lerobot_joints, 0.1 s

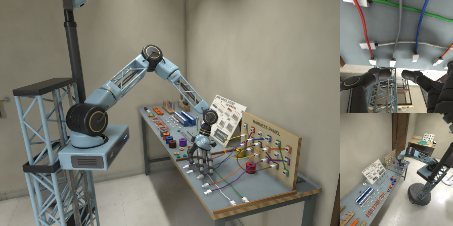R joints -64 60 -48 109 40 61 53, 519 220 51, -33 -27 -90, 51 -86 7, 24, tips 0 -25 157, 30 125 157, 0 22 160, -30 125 157. Torso joints 565. Base. Camera 555 -997 719, -12 95 -29, 99 11 -4
{"j1.pos": -64.2, "j2.pos": 59.5, "j3.pos": -48.2, "j4.pos": 108.7, "j5.pos": 39.7, "j6.pos": 60.6, "j7.pos": 53.4, "grip.pos": 16, "thumb_x.pos": 0.0, "thumb_y.pos": -24.8, "thumb_z.pos": 157.4, "index_x.pos": 30.3, "index_y.pos": 124.6, "index_z.pos": 156.5, "middle_x.pos": 0.0, "middle_y.pos": 22.4, "middle_z.pos": 159.6, "ring_x.pos": -30.3, "ring_y.pos": 124.9, "ring_z.pos": 156.6, "t1.pos": 565.4, "forward.pos": 0.0, "left.pos": 0.0, "turn_left.pos": 0.0}

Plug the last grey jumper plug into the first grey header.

{"j1.pos": -63.6, "j2.pos": 59.9, "j3.pos": -47.8, "j4.pos": 108.5, "j5.pos": 40.4, "j6.pos": 60.8, "j7.pos": 54.0, "grip.pos": 16, "thumb_x.pos": 0.0, "thumb_y.pos": -24.9, "thumb_z.pos": 156.9, "index_x.pos": 30.3, "index_y.pos": 124.3, "index_z.pos": 156.7, "middle_x.pos": 0.0, "middle_y.pos": 22.5, "middle_z.pos": 159.5, "ring_x.pos": -30.3, "ring_y.pos": 124.9, "ring_z.pos": 156.6, "t1.pos": 565.5, "forward.pos": 0.1, "left.pos": 0.0, "turn_left.pos": 0.0}
